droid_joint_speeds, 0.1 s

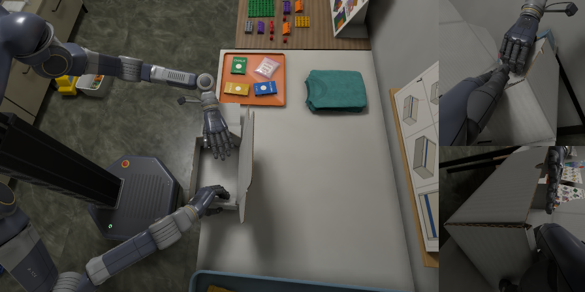R joints 51 49 -85 87 67 -42 -77, 573 -107 45, 64 -1 -77, 1 100 0, 25, tips 15 31 122, 21 73 125, 4 70 124, -12 67 122, -28 69 109. L joints 48 39 -65 62 107 -67 -78, 524 108 19, 3 -56 -82, -38 76 -53, 26, tips 52 -105 74, 26 -141 100, 5 -151 105, -18 -145 98, -40 -123 85. Torso joints 528. Base. Camera 654 -251 901, -11 38 -92, 99 9 -8

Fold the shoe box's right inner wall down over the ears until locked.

[0.00, 0.00, 0.00, 0.00, 0.00, 0.00, 0.00, 0.90, 0.004, 0.016, -0.005, 0.003, -0.009, -0.005, 0.000, -0.012, -0.001, 0.000, -0.011, 0.000, 0.000, 0.000, 0.000, 0.00, 0.00, 0.00, 0.00, 0.00, 0.00, 0.00, 0.72, 0.000, 0.000, 0.000, 0.000, 0.000, 0.000, 0.000, 0.000, 0.000, 0.000, 0.000, 0.000, 0.000, 0.000, 0.000, 0.000, 0.000, 0.000, 0.00]
